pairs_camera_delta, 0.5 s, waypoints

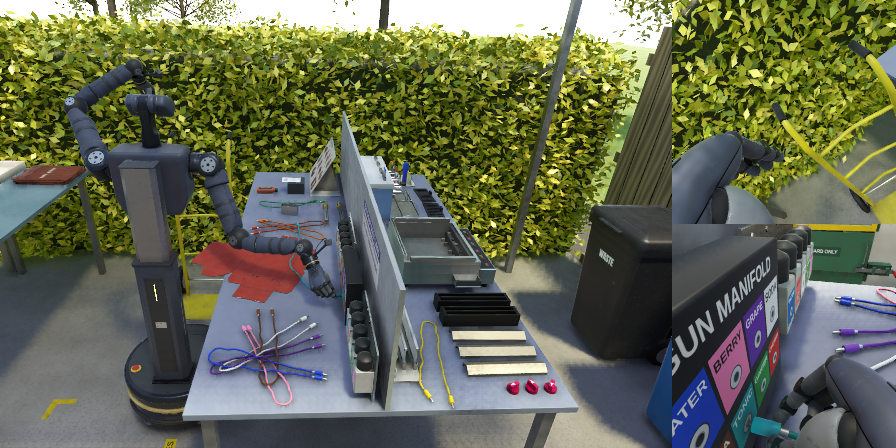R -6 278 1728, 56 74 37, 0 45 -89, 0, tips 14 37 124, 18 59 124, 6 44 70, -10 41 62, -21 40 56. L -921 -590 2181, -4 89 45, 6 45 -89, 96, tips 15 12 123, 21 -106 124, 4 -106 125, -13 -107 122, -28 -104 102. Base. Camera 1081, 4 -89 -45

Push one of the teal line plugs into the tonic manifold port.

R: position x=+7 y=-4 z=+2 rotation rx=-0.2 ry=+4.2 rz=+2.4 thumb thumb_x=+2 thumb_y=+14 thumb_z=-5 index index_x=+0 index_y=-12 index_z=-4 middle middle_x=+0 middle_y=+0 middle_z=-6 ring ring_x=+0 ring_y=+1 ring_z=-6 little little_x=+1 little_y=+1 little_z=-3 | L: position x=+0 y=+1 z=-1
